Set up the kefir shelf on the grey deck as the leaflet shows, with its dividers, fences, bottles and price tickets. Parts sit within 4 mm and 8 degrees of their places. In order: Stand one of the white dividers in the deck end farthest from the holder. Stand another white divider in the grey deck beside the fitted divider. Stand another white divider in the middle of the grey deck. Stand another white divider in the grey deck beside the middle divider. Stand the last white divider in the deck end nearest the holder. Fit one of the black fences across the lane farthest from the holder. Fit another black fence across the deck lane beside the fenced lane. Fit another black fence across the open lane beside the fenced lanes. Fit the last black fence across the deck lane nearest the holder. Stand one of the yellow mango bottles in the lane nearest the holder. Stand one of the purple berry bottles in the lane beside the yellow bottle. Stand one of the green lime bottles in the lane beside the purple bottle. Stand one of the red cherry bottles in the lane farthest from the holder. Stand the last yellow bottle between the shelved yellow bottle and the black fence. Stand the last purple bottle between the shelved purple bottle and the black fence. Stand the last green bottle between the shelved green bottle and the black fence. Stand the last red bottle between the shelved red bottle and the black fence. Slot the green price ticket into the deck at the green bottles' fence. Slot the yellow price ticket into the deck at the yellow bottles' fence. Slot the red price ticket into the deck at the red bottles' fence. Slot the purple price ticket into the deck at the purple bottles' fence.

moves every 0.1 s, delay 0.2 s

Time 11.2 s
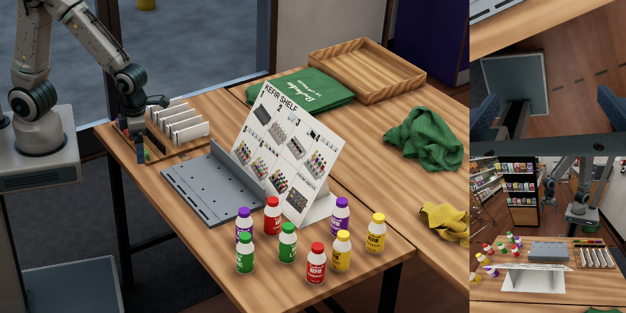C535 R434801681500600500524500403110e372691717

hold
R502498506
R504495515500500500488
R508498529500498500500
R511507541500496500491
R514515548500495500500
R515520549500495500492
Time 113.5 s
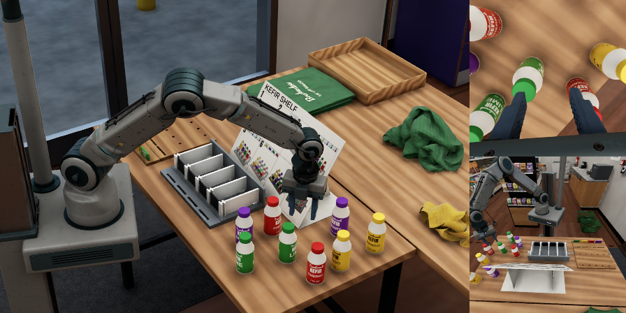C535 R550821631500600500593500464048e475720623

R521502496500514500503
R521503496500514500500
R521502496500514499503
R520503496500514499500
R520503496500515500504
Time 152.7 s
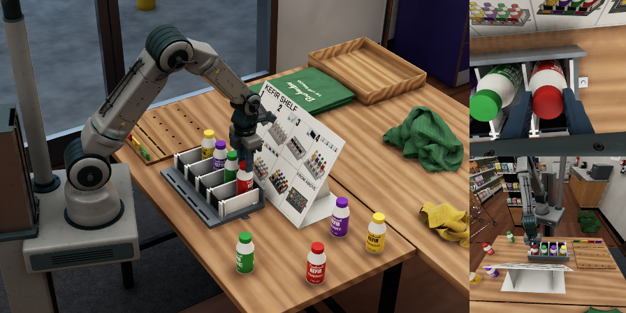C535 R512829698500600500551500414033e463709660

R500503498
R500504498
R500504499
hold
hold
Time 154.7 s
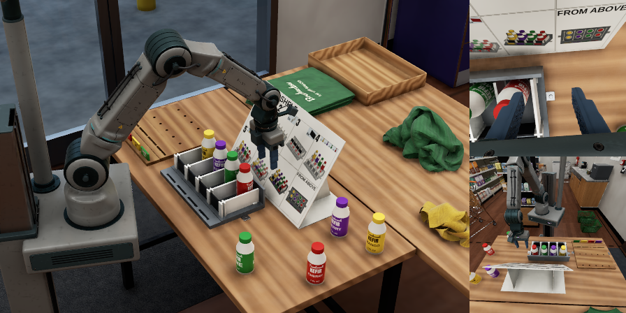C535 R531817686507600504551500414053e463707650

R551502470503500494500
R551502470503500494500
R551501470504500494503
R551501471504501494500
R551501471503501494500
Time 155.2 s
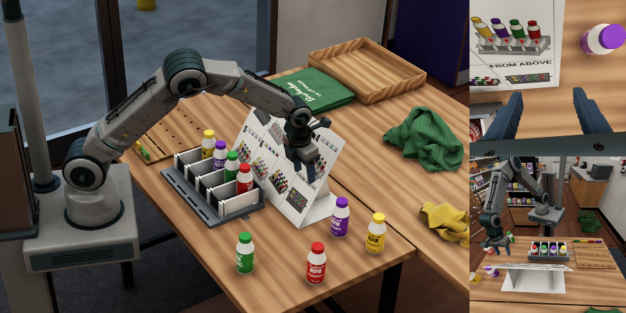C535 R557817671517598510551500414059e474716641

R551501471503500494500
R551501470503500494503
R550502470504500494500
R550503471504500493500
R550506472504500493500
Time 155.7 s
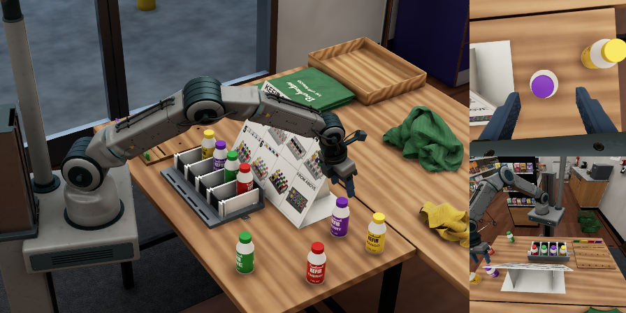C535 R583818655527595515551500414062e485730632

R546511474503500494500
R534518481502500496500
R520519489501500497503
R508512495
R502504498
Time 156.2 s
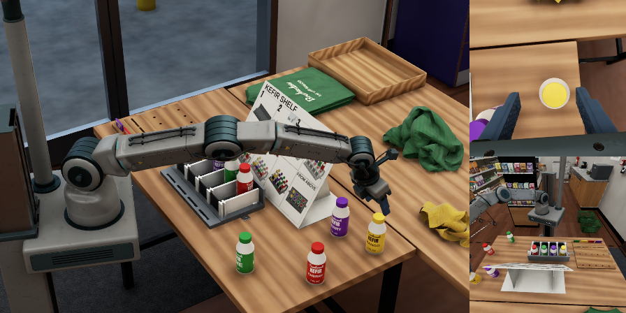C535 R604824642535592521551500414062e496755628

R500500500
hold
hold
hold
R500508500
R500516500500500501487
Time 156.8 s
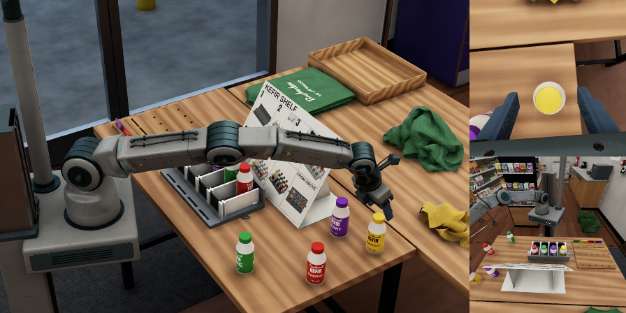C535 R605826642536591521551500414065e497759628

R500519500
R500514500
R499509500
R500505499
hold
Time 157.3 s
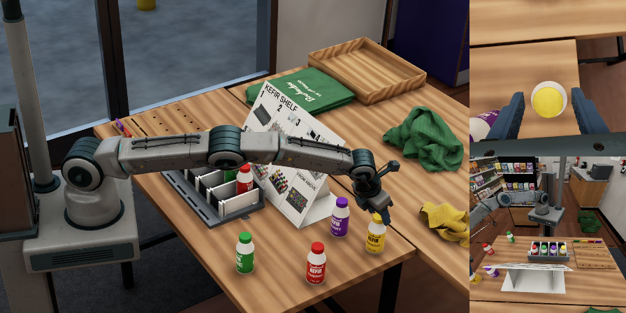C535 R605832642535591521551500414052e498762628

hold
hold
R499500500500500500474
hold
R500500500
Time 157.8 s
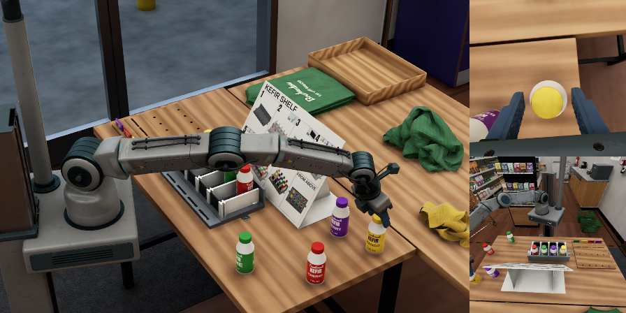C535 R605833641535591521551500414052e498763628

hold
hold
R500500500500500500492
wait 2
R500487500
R500472500500500500490
R500454500
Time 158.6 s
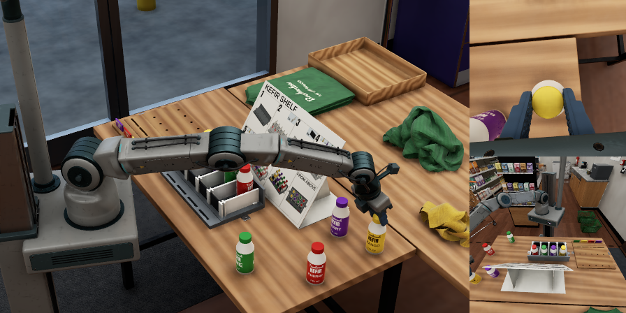C535 R605833641535591521551500414033e498763628

R499446500
R499442501500500499500
R494444503
R482455507
R469467511
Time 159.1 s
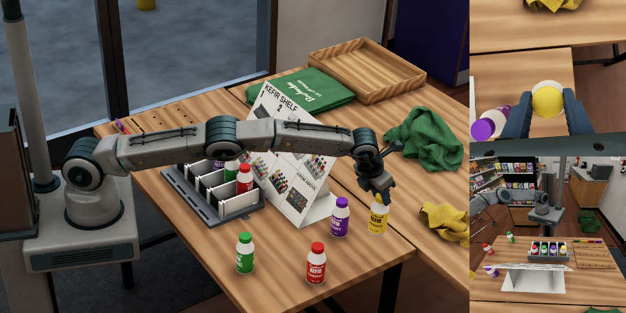C535 R605812642535591521551500414033e496754629

R458481515
R450492519
R446500521500500501500e462450494
R444502521
R445502520
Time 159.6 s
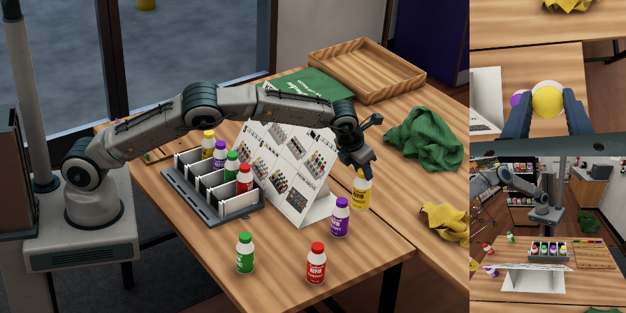C535 R589798648536591520551499414033e482728627

R445503521
R445502521
R445502521
R445502520
R446502521
